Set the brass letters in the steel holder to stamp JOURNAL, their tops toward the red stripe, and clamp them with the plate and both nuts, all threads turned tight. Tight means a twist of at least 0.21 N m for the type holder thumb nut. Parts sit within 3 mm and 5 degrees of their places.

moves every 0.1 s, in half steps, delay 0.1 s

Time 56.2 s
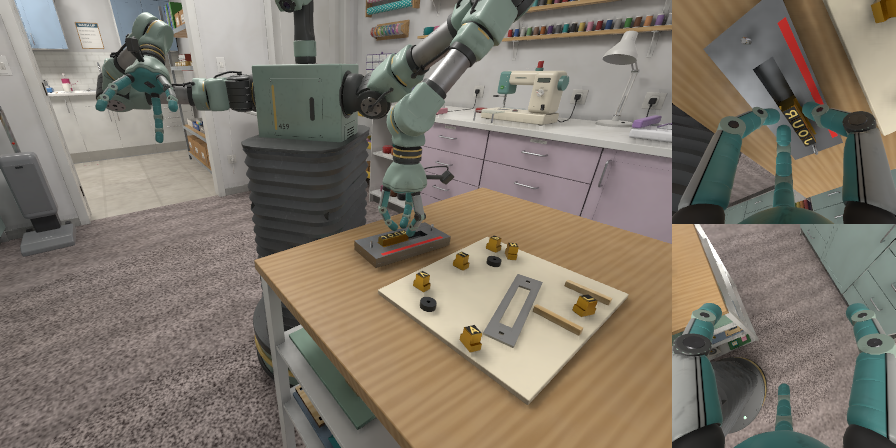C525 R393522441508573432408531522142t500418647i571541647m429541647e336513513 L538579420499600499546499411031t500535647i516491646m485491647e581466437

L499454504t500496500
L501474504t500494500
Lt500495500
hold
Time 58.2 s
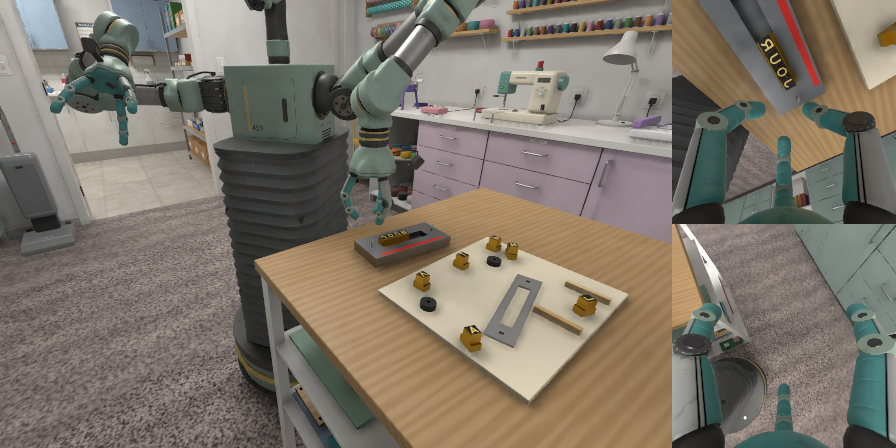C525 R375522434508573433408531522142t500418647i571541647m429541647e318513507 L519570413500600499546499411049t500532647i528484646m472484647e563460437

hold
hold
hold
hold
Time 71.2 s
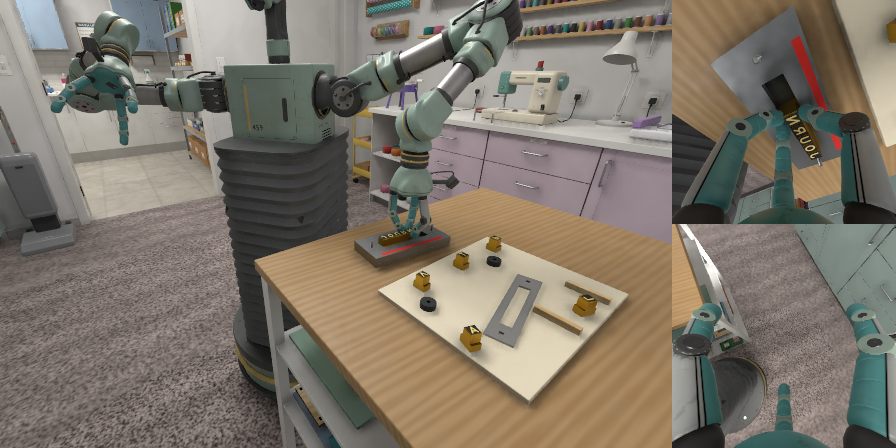C525 R375522435508573432408531522142t500418647i571541647m429541647e318512507 L541583422497600497548499413013t500528646i508496647m495496648e585476453

L502460498t500508500i510495499m489495499
L502436481500502500500t500512501i520489500m475488498
L502426463502504500500t500509501
L504442427502506500500t500503501i511493501m486492500e476474483
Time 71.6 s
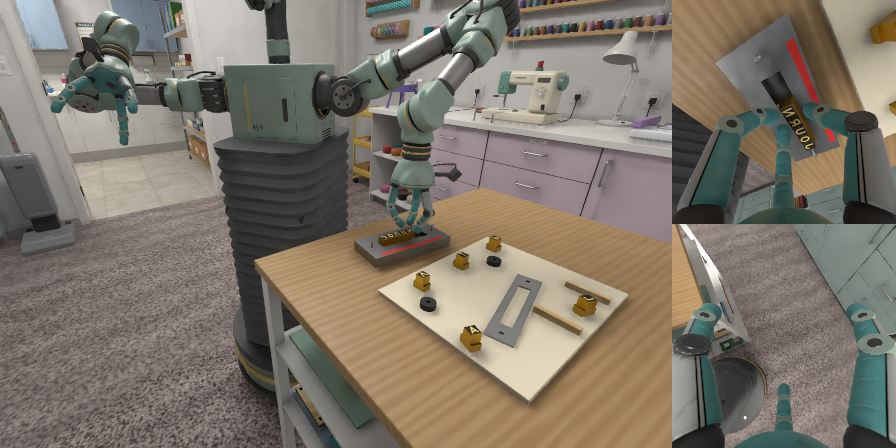C525 R375522435508573432408531522142t500418647i571541647m429541647e318512507 L542577420497600497548499412031t500535646i517491646m485491646e584471455

L508470396502510498500t500497500m496497501
L510490377500512498500t500494500m500500501
L511496373500512498500t500494499
L511498375500510500500t500496500
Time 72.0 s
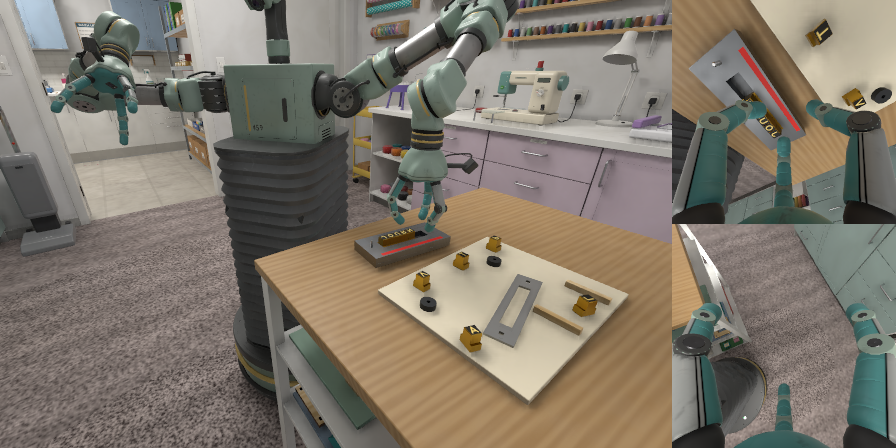C525 R375522435508573432408531522142t500418647i571541647m429541647e318513507 L543570403498600499543499410051t500536647i527484647m472483647e579469449

L511498375500510498500
L511496375500512498500
L509496375498512498500
L511496375498512498500
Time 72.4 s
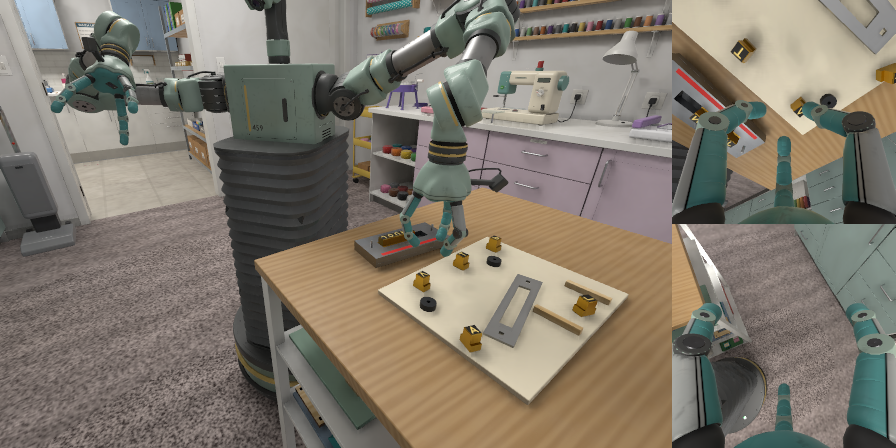C525 R375522435508573432408531522142t500418647i571541647m429541647e318512507 L546570379499600500537500407048t500532647i527484647m472484647e573475434

L511496375498510498500
L510502379500510498500
L508510390500510498500
L507522421498508498500
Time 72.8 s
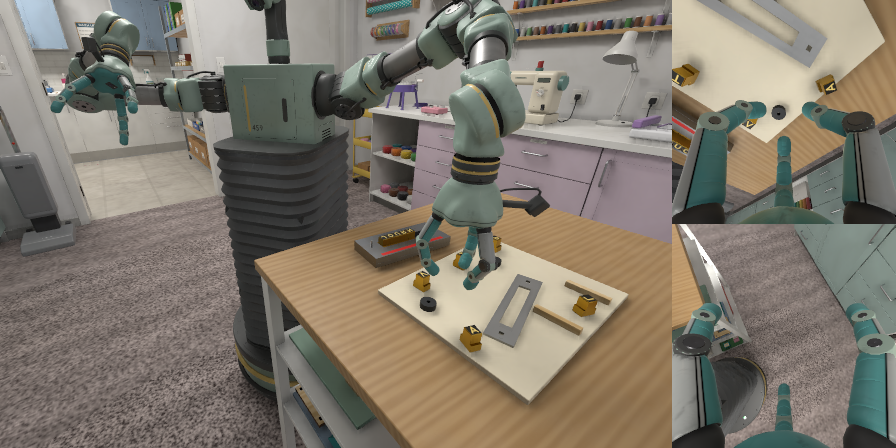C525 R375522435508573432408531522142t500418647i571541647m429541647e318512507 L548570355500600500530500405048t500532647i527484647m472484647e560481418

L504532454
L504528483
L501518496
hold
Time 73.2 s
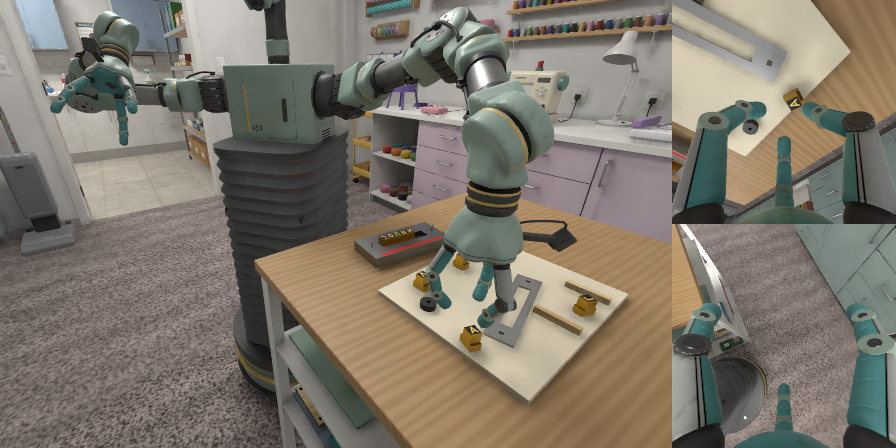C525 R375522435508573432408531522142t500418647i571541647m429541647e318512507 L549576344500600500527500404048t500532647i527484647m472484647e552490410

L500500502
L500498502500502500500
hold
L500496502500500500500
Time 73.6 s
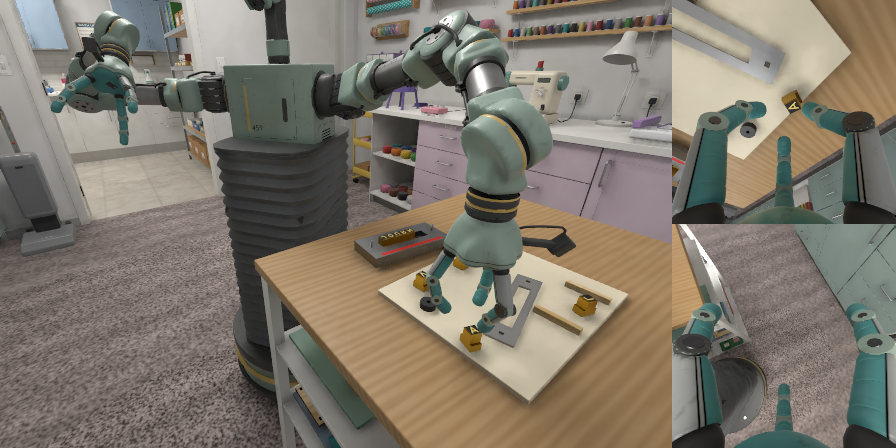C525 R375522435508573432408531522142t500418647i571541647m429541647e318512507 L549577343500600500526500404048t500532647i527484647m472484647e552491409

hold
hold
hold
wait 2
L501512504
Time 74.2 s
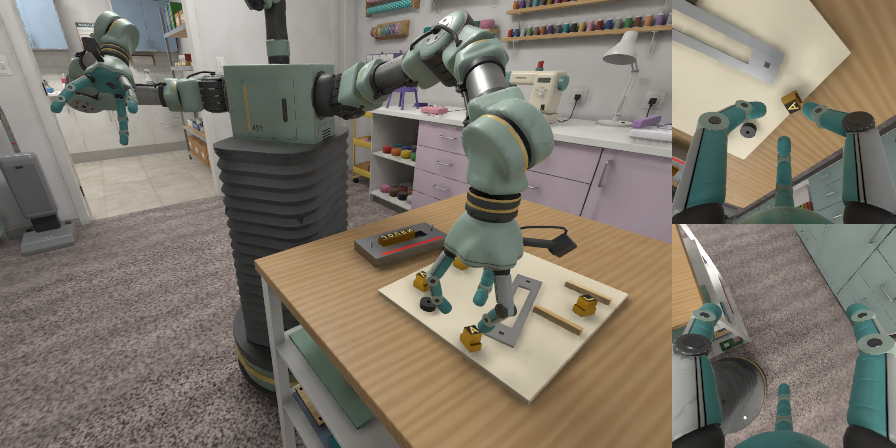C525 R375522435508573432408531522142t500418647i571541647m429541647e318512507 L549577343500600500526500404048t500532647i527484647m472484647e552491409

L502526502
L502534502
L500530502
L498518502500502500500
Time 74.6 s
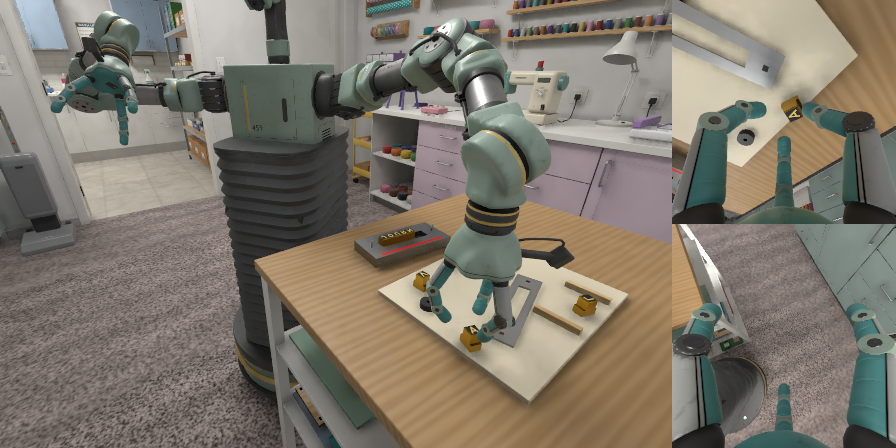C525 R375522435508573432408531522142t500418647i571541647m429541647e318512507 L549582343500600500526500404048t500532647i527484647m472484647e552494408

hold
hold
Lt500496500i496502500m504502500
Lt500495500
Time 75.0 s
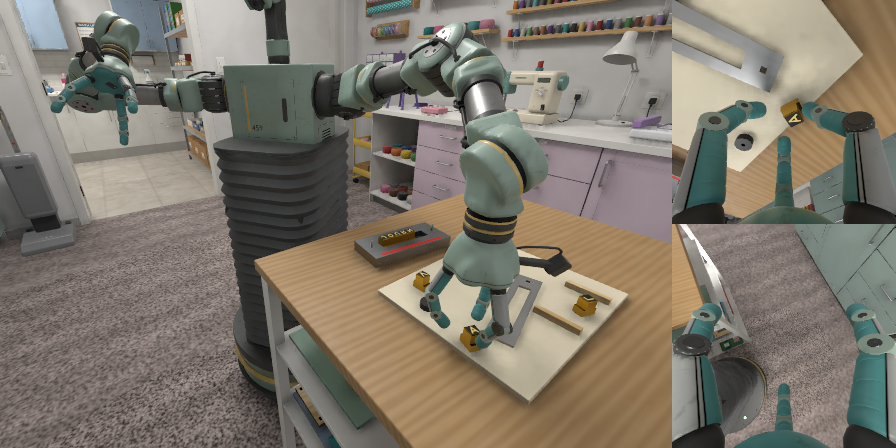C525 R375522435508573432408531522142t500418647i571541647m429541647e318512507 L549584343500600500525500403048t500532647i527484647m472484647e551495408

Lt500495500i496502500m504502500
Li496502500m504502500
Lt500501500i496502500m504502500
Lt500501500i496502500m504502500
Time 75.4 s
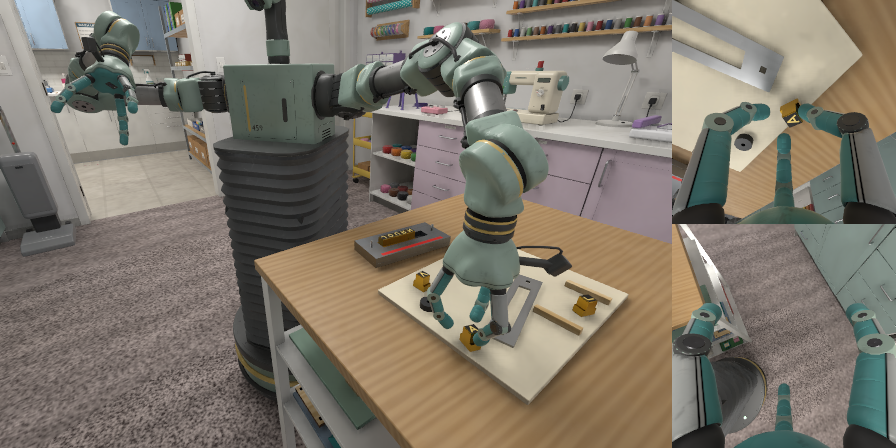C525 R375522435508573432408531522142t500418647i571541647m429541647e318512507 L549584343500600500525500403037t500527647i523487647m477487647e551495408

Li496503500m504503500
Li496503500m504503500
Li496503500m504503500
Li495502500m505502500
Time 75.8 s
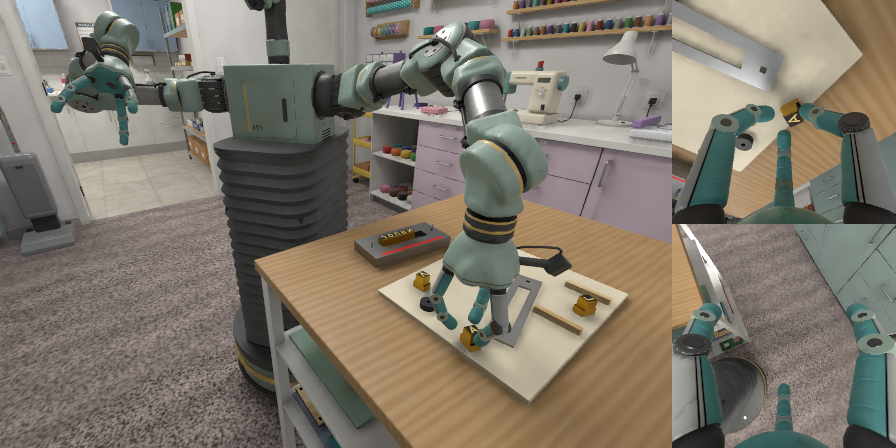C525 R375522435508573432408531522142t500418647i571541647m429541647e318512507 L549584343500600500526500403031t500529647i518490647m481490647e551495408

Li495502500m505502500
Li495502500m505502500
Li495503500m505503500
Li495503500m505503500
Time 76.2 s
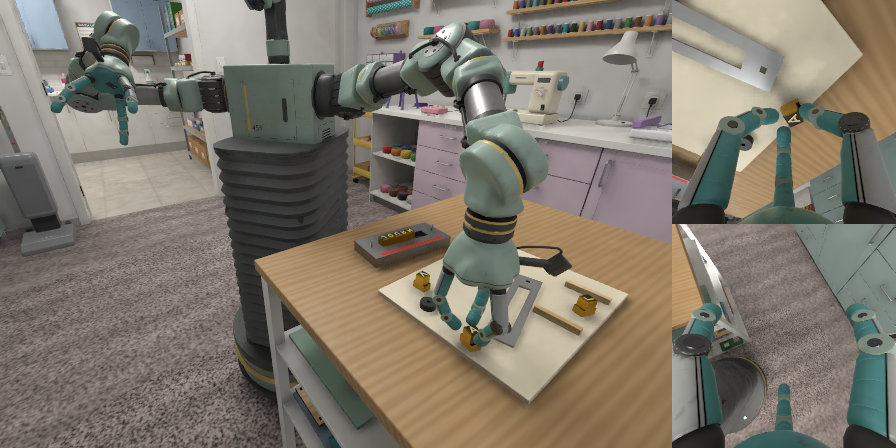C525 R375522435508573432408531522142t500418647i571541647m429541647e318512507 L549584343500600500526500403023t500529647i513492647m487492647e551495408

Li495503500m505503500
Li495503500m505503500
Li495503500m505503500
Lt500498499i499501499m502501499
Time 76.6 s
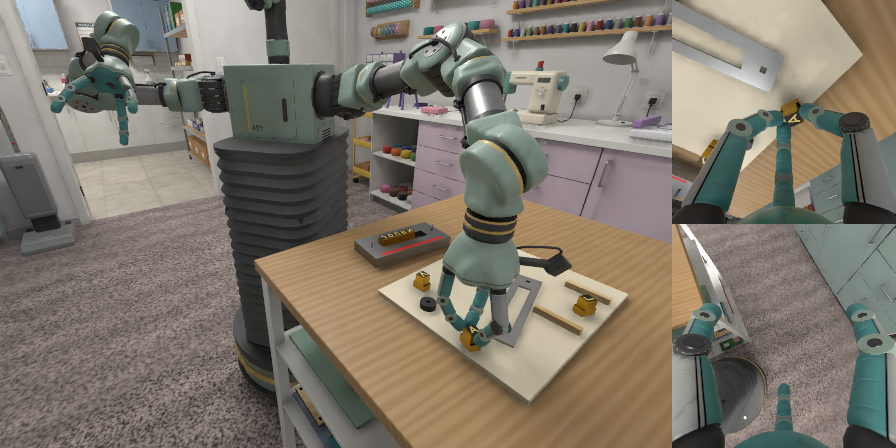C525 R375522435508573432408531522142t500418647i571541647m429541647e318512507 L549584343500600500526500403015t500529647i507496647m492495647e551495408

Lt500490497i490506493m510506493
Lt500482493i481511485m519511485
Lt500478490i475514479m525514479
hold
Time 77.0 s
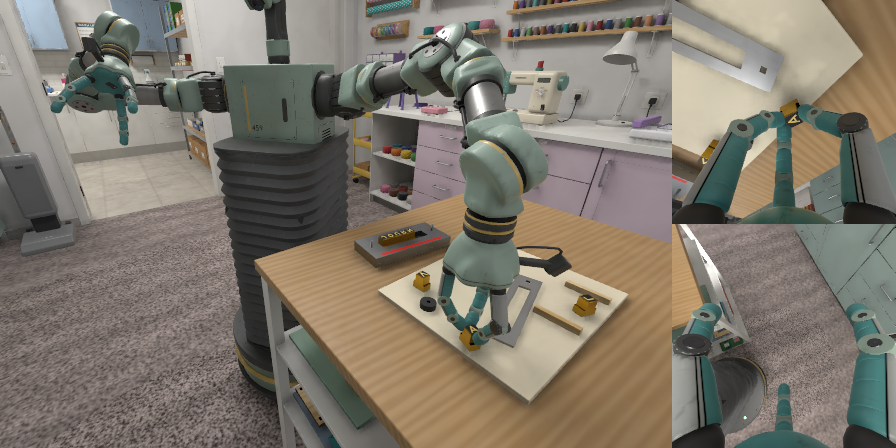C525 R375522435508573432408531522142t500418647i571541647m429541647e318512507 L549584343500600500526500403010t500526646i505497646m495497645e551495408

Lt500479491
Lm524514481
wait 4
L499496504
hold
hold
hold
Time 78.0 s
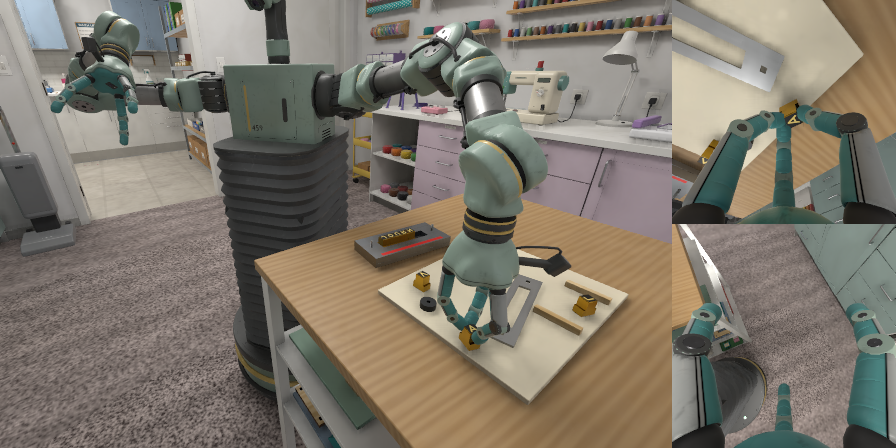C525 R375522435508573432408531522142t500418647i571541647m429541647e318512507 L549584343500600500526500403009t500525646i505497645m495497645e552495408

L499476504
L499454506500502500500
L500428520500518500500
L501420541500540500500
L501438569500572500500
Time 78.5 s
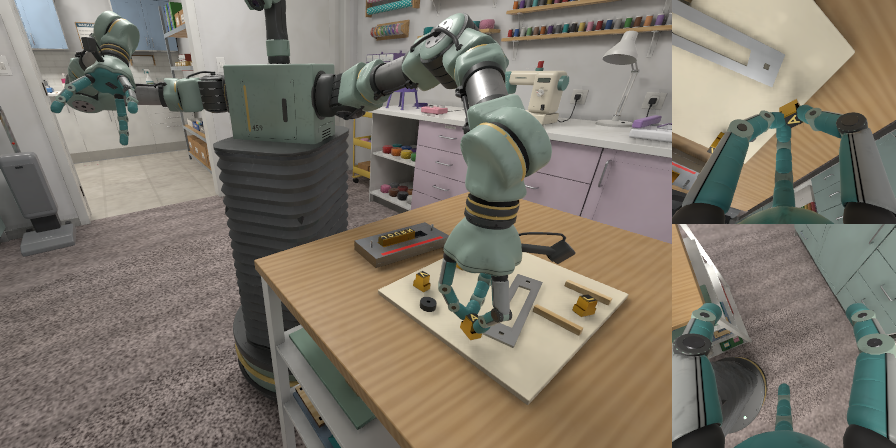C525 R375522435508573432408531522142t500418647i571541647m429541647e318512507 L549577344500600500522500403009t500525646i505497645m495497645e553491410

L500466592500596498500
L501488604500610498500
L499496607500614498500
L501498606500614498500e569492571
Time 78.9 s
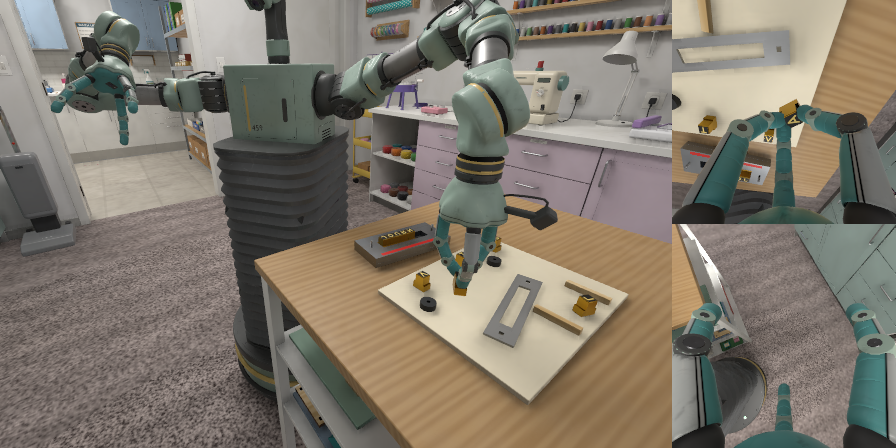C525 R375522435508573432408531522142t500418647i571541647m429541647e318512507 L549569359501600499467499405009t500525646i505497645m495497645e564480422

L499498607501614496500e563496570
L499496607501614496500e556498569
L499496607501614496500e548492569
L501496606501614496500
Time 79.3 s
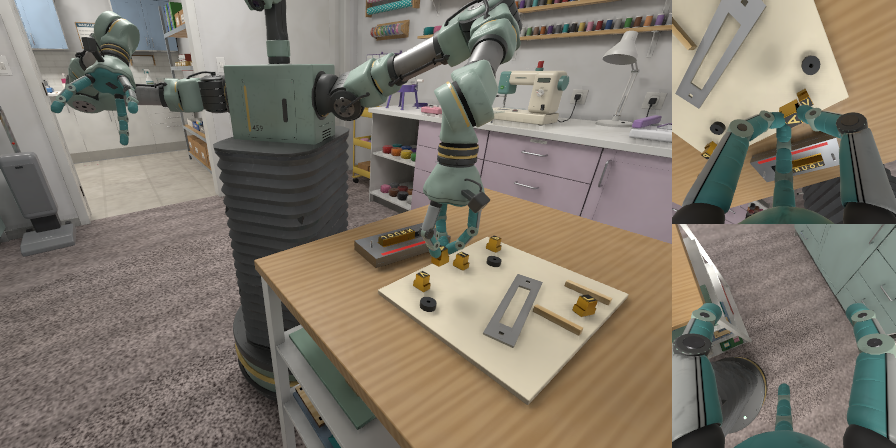C525 R375522435508573432408531522142t500418647i571541647m429541647e318513507 L549570379502600497412500453009t500525646i505497645m495497645e577479436

L501496606503614495500
L501496606503614493500
L501496606503614493500
L501498604503612493500
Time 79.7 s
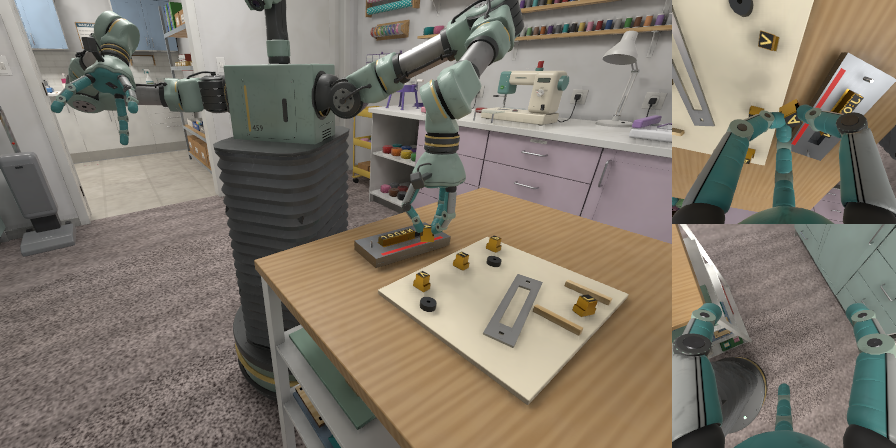C525 R375522435508573432408531522142t500418647i571541647m429541647e318513507 L549570398502600496403503525009t500525646i505497645m495497645e584476450

L502500600503606493500
L500510582503586495500
L501518559503562497500
L499520533502534498500
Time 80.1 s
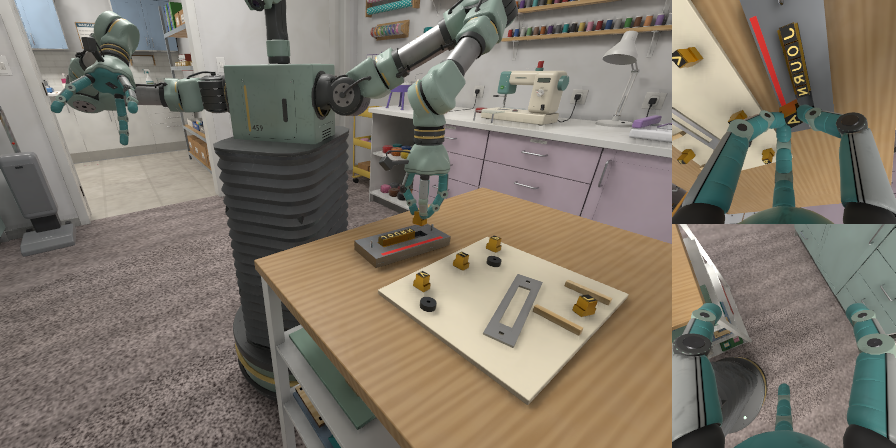C525 R375522435508573432408531522142t500418647i571541647m429541647e318513507 L549570416503600495441506580009t500525646i505497645m495497645e585469461

L501516514502514500500
hold
hold
L498498502500500500500
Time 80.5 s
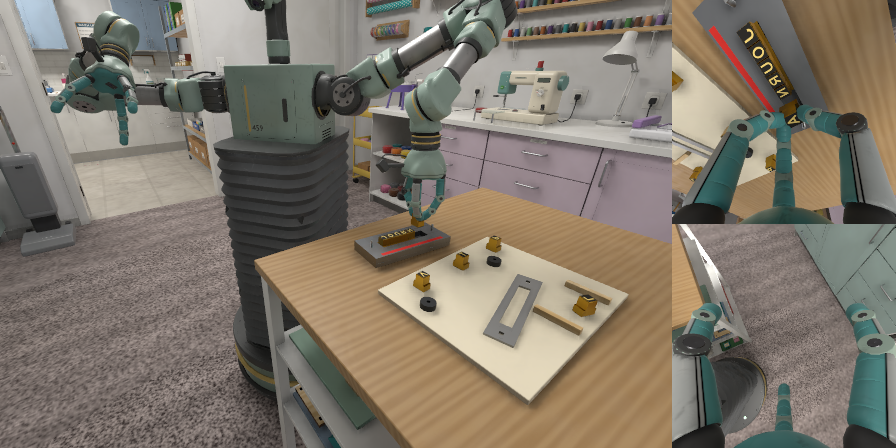C525 R375522435508573432408531522142t500418647i571541647m429541647e318513507 L549574420503600495454505588009t500525646i505497645m495497645e585469461

hold
hold
L500496502
hold
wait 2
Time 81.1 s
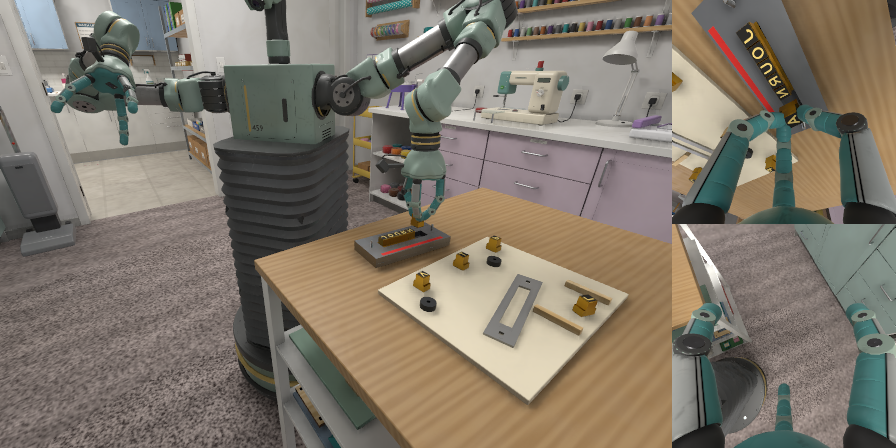C525 R375522435508573432408531522142t500418647i571541647m429541647e318513507 L549574420503600496454505588009t500525646i505497645m495497645e585470461

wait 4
L500498502
hold
hold
L500506500
L502514498
L502520498
L500518500
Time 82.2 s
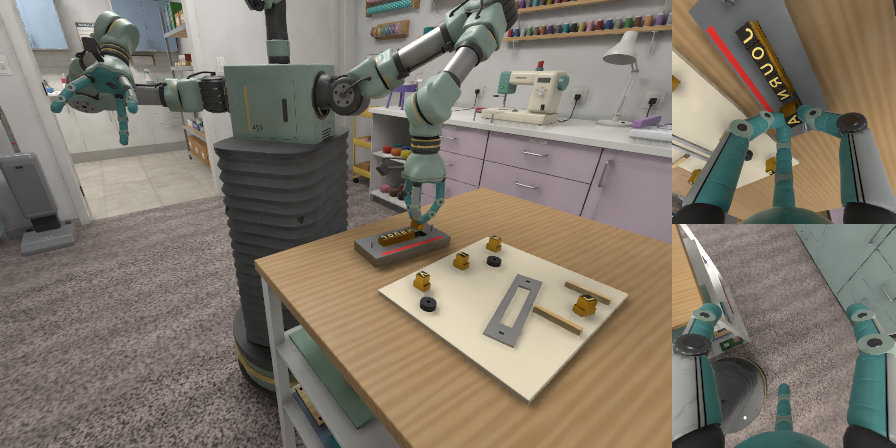C525 R375522435508573432408531522142t500418647i571541647m429541647e318513507 L549576420503600496454505589009t500525646i505497645m495497645e585471460

L500516502
L498512502
L500508502
L500504502
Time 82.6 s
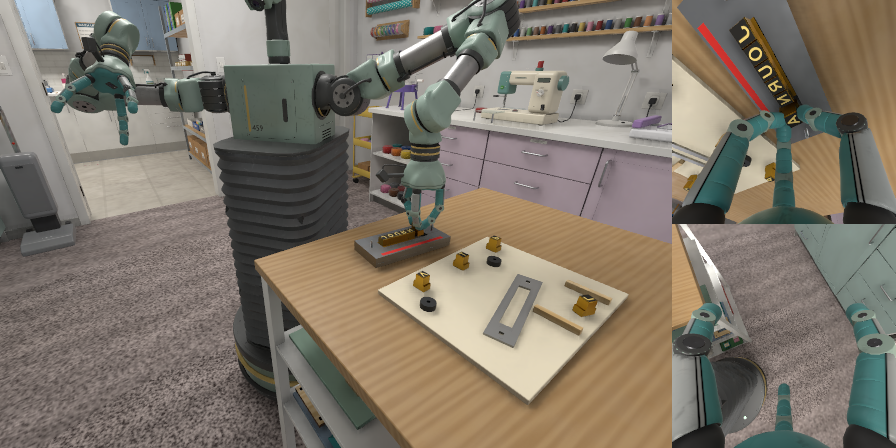C525 R375522435508573432408531522142t500418647i571541647m429541647e318513507 L549579419503600496454505589009t500525646i505497645m495497645e586474458

L499502504
hold
L499502504504500501500
L502506500509500504500
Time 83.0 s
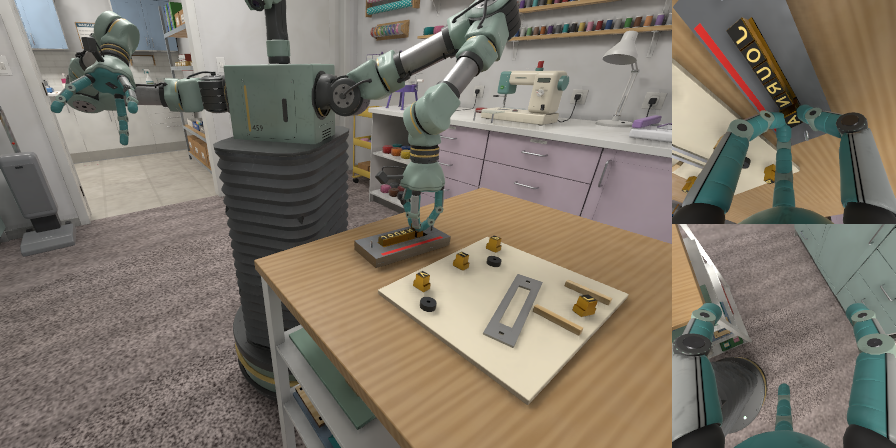C525 R375522435508573432408531522142t500418647i571541647m429541647e318513507 L549580420503600496454505589009t500525646i505497645m495497645e586475457

L503510497511500506500
L501512496511500506500
L500510498
L498506498
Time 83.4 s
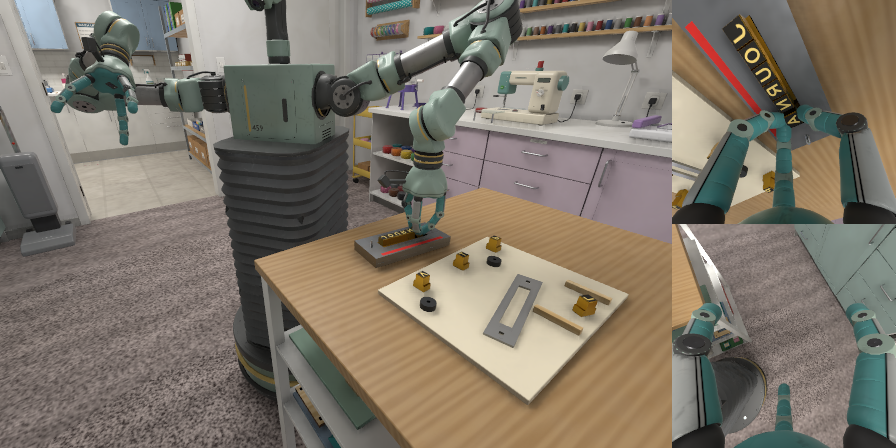C525 R375522435508573432408531522142t500418647i571541647m429541647e318513507 L549583419500600503454497589009t500525646i505497645m495497645e587477455

L496502499
L496500499
hold
hold
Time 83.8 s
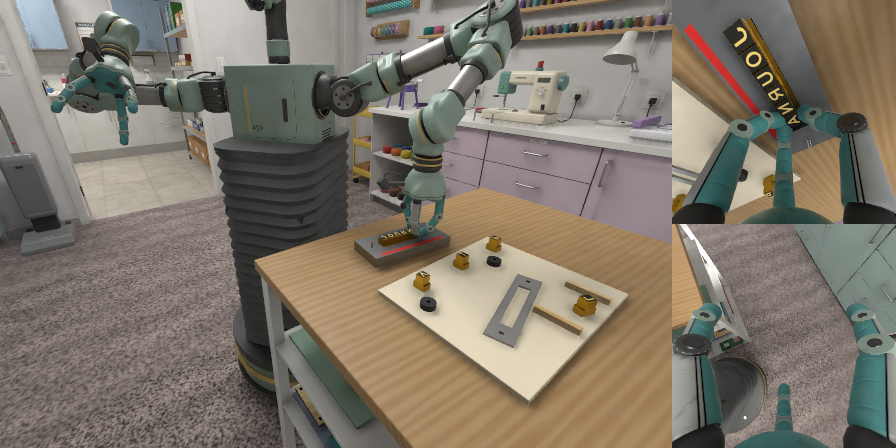C525 R375522435508573432408531522142t500418647i571541647m429541647e318513507 L548584419500600503454497589009t500525646i505497645m495497645e587479454

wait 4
Lt500489496i487508492m513507492
L498498502t500499500i499500500m501500500
Lt500501500i501499500m499499500
L499494504t500502500i502499500m498499500
L499478504t500503499i503499499m497499499
L500456502500496500500t500508500i510495500m490495500
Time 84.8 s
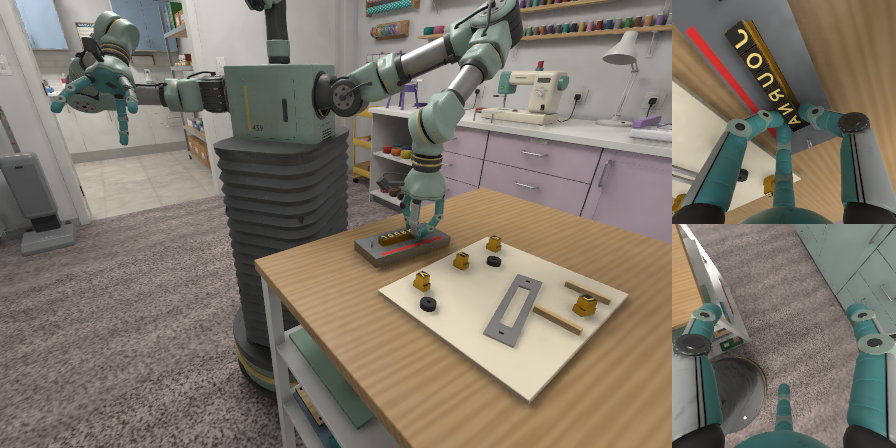C525 R375522435508573432408531522142t500418647i571541647m429541647e318513507 L548583419500600503454497589015t500528646i507495646m492495646e587479454

L508434492500476500500t500513500i519489500m480489500
L518426480500452500500t500508501i518490501
L531444464500422498500t500502500
L541472454502400498500t500496500
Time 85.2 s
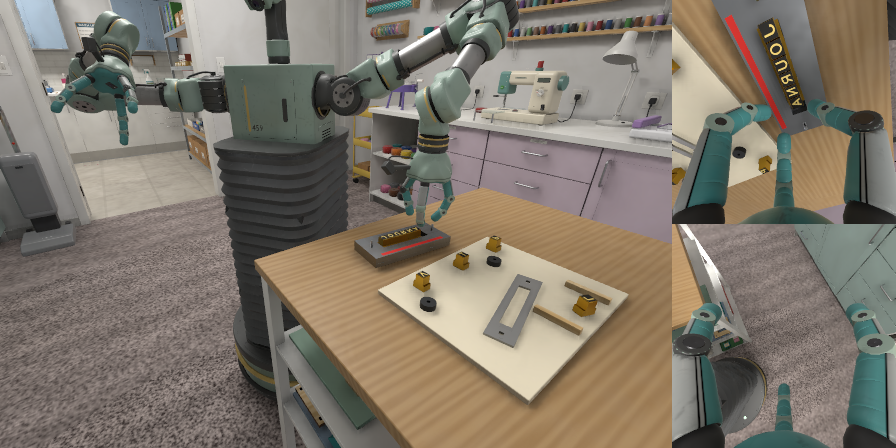C525 R375522435508573432408531522142t500418647i571541647m429541647e318513507 L550572416499600503437497578047t500539647i524486646m475486646e586472459

L548492446501388496500t500494500
L549498444499384496500t500495500e500512480
L548498446499384496500
L548496446499384496500
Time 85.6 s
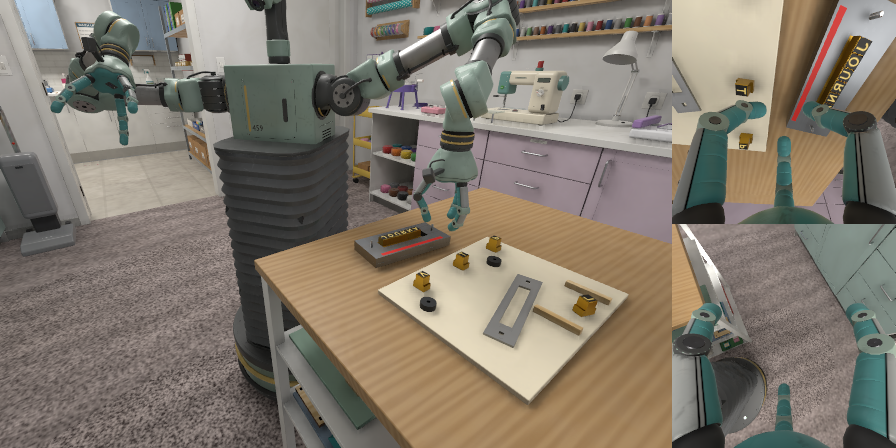C525 R375522435508573432408531522142t500418647i571541647m429541647e318513507 L559570406499600503401499517048t500533647i527484647m472484646e586473458

L548496446499384496500
L548498446499384496500
L548498446497384497500
L546498447497384497500
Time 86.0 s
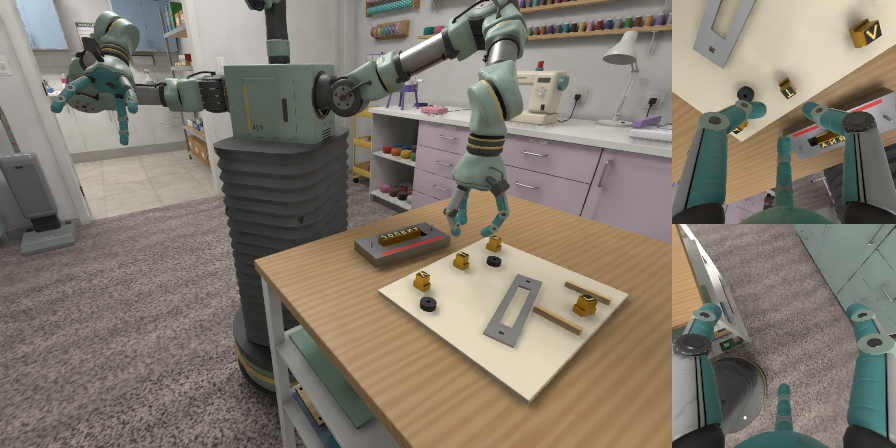C525 R375522435508573432408531522142t500418647i571541647m429541647e318513507 L568570396499600503417501444048t500532647i527484647m472484646e586476453

L546496447497384497500
L546496447499384496500
L548496446500384498500
L548498446500384498500
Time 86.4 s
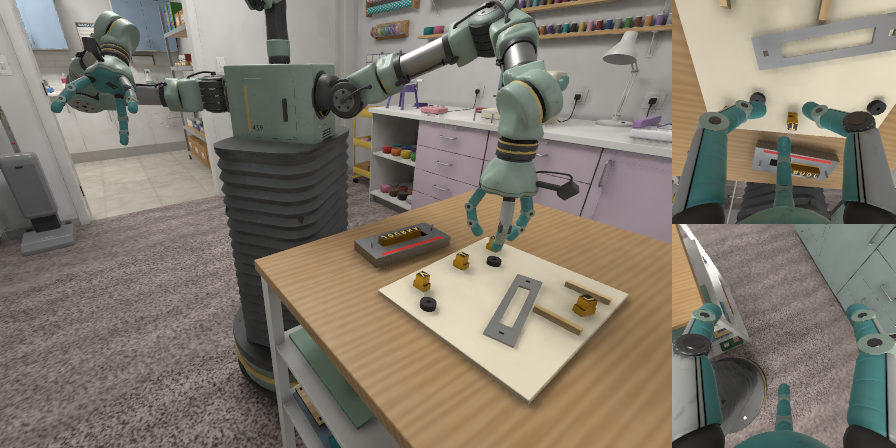C525 R375522435508573432408531522142t500418647i571541647m429541647e318512507 L577570385500600502478502403048t500532647i527484647m472484646e585479448

L546498447498384498500
L546496447497384497500
L546496447497386497500
L546494447498386498500
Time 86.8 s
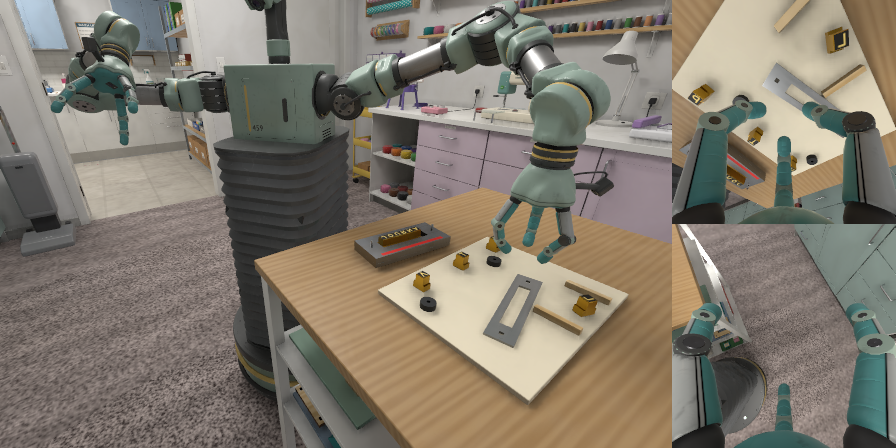C525 R375522435508573432408531522142t500418647i571541647m429541647e318512507 L586570375500600501551501414048t500532647i527484647m472484646e582483440

L546496447498384498500
L548496446498384498500
L546500447500386498500
L542504450498392498500
